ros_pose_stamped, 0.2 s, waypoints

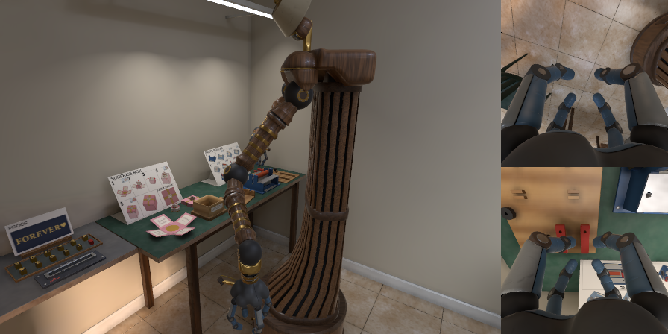R 316 -834 106, 0 0 -100, 97 25 0, 51, tips 0 -36 179, 35 0 178, 0 35 179, -35 0 178. L 256 738 -2, 0 0 -100, 52 -86 0, 59, tips 0 40 179, 39 0 179, 0 -39 179, -39 0 179. Base. Camera 190 1549 826, 8 -95 -30, -100 -8 0
right_pose: {position: {x: 0.3157, y: -0.8336, z: 0.1059}, orientation: {x: -0.614, y: -0.789, z: 0.000, w: 0.001}}
right_gripper: {position: 0.0514}
right_thumb: {thumb_x: 0.0000, thumb_y: -0.0359, thumb_z: 0.1789}
right_index: {index_x: 0.0353, index_y: -0.0004, index_z: 0.1785}
right_middle: {middle_x: 0.0003, middle_y: 0.0352, middle_z: 0.1787}
right_ring: {ring_x: -0.0354, ring_y: 0.0002, ring_z: 0.1783}
left_pose: {position: {x: 0.2565, y: 0.7380, z: -0.0024}, orientation: {x: 0.964, y: 0.268, z: -0.001, w: 0.001}}
left_gripper: {position: 0.0592}
left_thumb: {thumb_x: 0.0000, thumb_y: 0.0395, thumb_z: 0.1786}
left_index: {index_x: 0.0393, index_y: 0.0000, index_z: 0.1786}
left_middle: {middle_x: 0.0000, middle_y: -0.0393, middle_z: 0.1786}
left_ring: {ring_x: -0.0393, ring_y: 0.0000, ring_z: 0.1786}
base: {forward: 0.0000, left: 0.0000, turn_left: 0.000}

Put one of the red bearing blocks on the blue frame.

right_pose: {position: {x: 0.3154, y: -0.8316, z: 0.0597}, orientation: {x: -0.616, y: -0.788, z: -0.001, w: 0.003}}
right_gripper: {position: 0.0510}
right_thumb: {thumb_x: 0.0000, thumb_y: -0.0358, thumb_z: 0.1783}
right_index: {index_x: 0.0356, index_y: -0.0004, index_z: 0.1786}
right_middle: {middle_x: 0.0003, middle_y: 0.0355, middle_z: 0.1788}
right_ring: {ring_x: -0.0357, ring_y: 0.0002, ring_z: 0.1785}
left_pose: {position: {x: 0.2566, y: 0.7380, z: -0.0025}, orientation: {x: 0.964, y: 0.268, z: -0.002, w: 0.002}}
left_gripper: {position: 0.0593}
left_thumb: {thumb_x: 0.0000, thumb_y: 0.0397, thumb_z: 0.1784}
left_index: {index_x: 0.0398, index_y: 0.0000, index_z: 0.1784}
left_middle: {middle_x: 0.0000, middle_y: -0.0393, middle_z: 0.1784}
left_ring: {ring_x: -0.0396, ring_y: 0.0000, ring_z: 0.1784}
base: {forward: -0.0002, left: 0.0009, turn_left: 0.000}
